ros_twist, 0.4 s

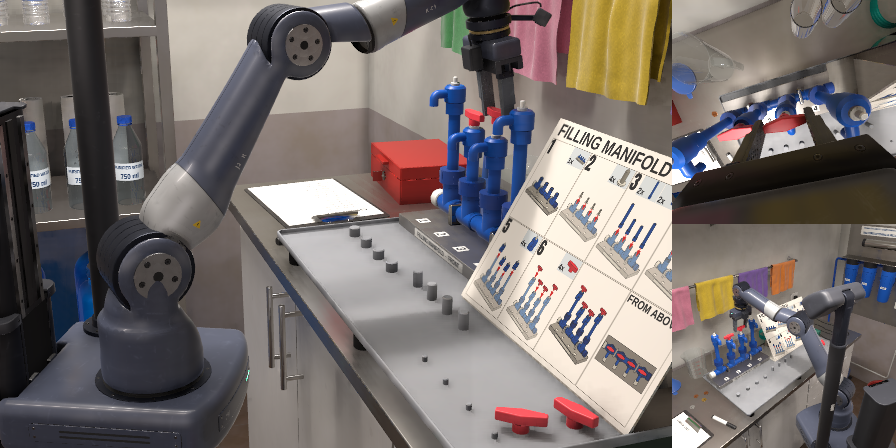R 547 334 294, 15 7 -99, 43 -91 0, 57. Base. Camera 473 -1126 580, -12 94 -31, 99 13 -1

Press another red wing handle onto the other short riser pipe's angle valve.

twist: {linear: {x: 0.004, y: -0.001, z: -0.032}, angular: {x: 0.00, y: 0.00, z: 0.00}}
gripper: {position: 0.047}
cmd_vel: {linear: {x: 0.000, y: 0.000}, angular: {z: 0.000}}
